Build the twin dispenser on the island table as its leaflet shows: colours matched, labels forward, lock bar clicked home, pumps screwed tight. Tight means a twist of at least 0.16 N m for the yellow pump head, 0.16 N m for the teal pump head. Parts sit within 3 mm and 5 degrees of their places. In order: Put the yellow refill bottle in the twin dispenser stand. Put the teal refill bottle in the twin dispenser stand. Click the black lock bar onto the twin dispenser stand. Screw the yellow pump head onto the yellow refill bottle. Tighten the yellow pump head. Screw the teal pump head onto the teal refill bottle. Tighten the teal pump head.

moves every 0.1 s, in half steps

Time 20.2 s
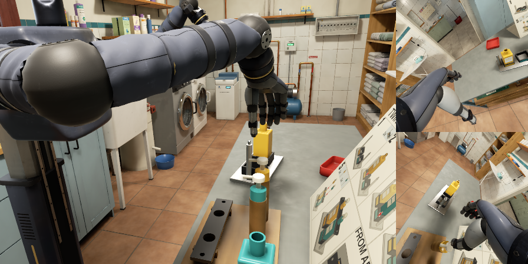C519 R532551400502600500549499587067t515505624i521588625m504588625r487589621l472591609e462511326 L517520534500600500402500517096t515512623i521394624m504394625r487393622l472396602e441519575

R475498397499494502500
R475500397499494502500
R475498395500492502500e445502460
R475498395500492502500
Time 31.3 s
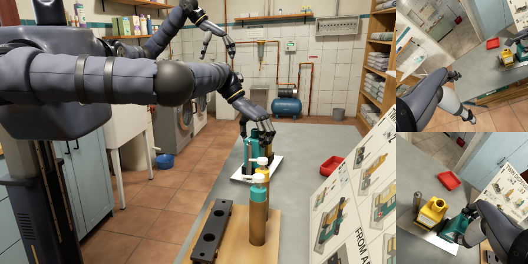C519 R540578449499600500587501451046t516517624i521577625m505578625r488577621l472574609e485522387 L517520534500600500402500517096t515512623i521394624m504394625r487393622l472396602e441519575

hold
hold
Rt501510499i499494499m500498500
R500498498t500503500i500498500m500499500r500499500
Rt500499500i500501500m500501500r500501500l500501500
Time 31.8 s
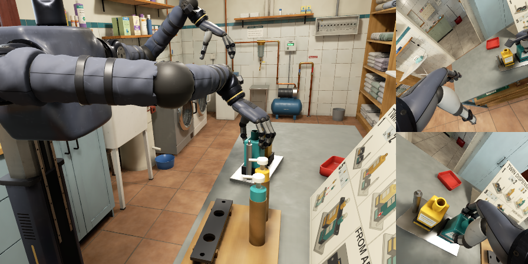C519 R540579449500600500587500452046t516516624i521577625m505578625r488577621l472574609e485523387 L517520534500600500402500517096t515512623i521394624m504394625r487393622l472396602e441519575

Rt500498500i500502500m500502500r500503500l500503500
Rt500497500i500504500m500504500r500504500l500504500
Rt500496500i500504500m500505500r500505500l500505500
Rt500493500i500507500m500506500r500507500l501510500
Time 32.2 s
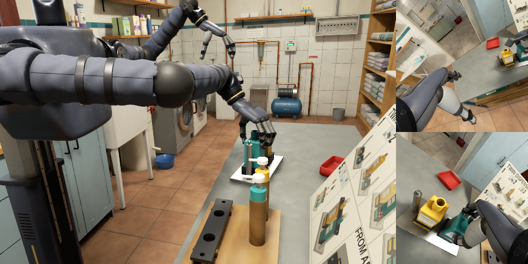C519 R540578449500600500587500452053t516513624i521581625m505582625r488581621l472578609e485522387 L517520534500600500402500517096t515512623i521394624m504394625r487393622l472396602e441519575

R500500500i500505500
Rt499500500i500499500m500499500r500499500l500506500
R500490500r500497500l500499500
R498472500
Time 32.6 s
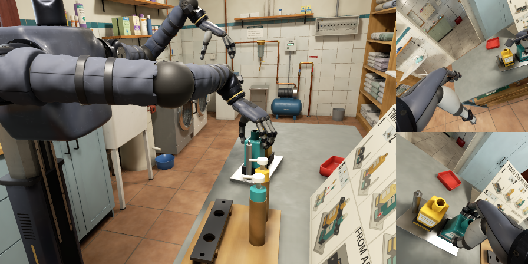C519 R540578449500600500587500452058t515510624i521583625m505583625r488583622l473587609e485522387 L517520534500600500402500517096t515512623i521394624m504394625r487393622l472396602e441519575

R495450495
R491432488500498500500
R479426472
R462432452500496500500e499462436
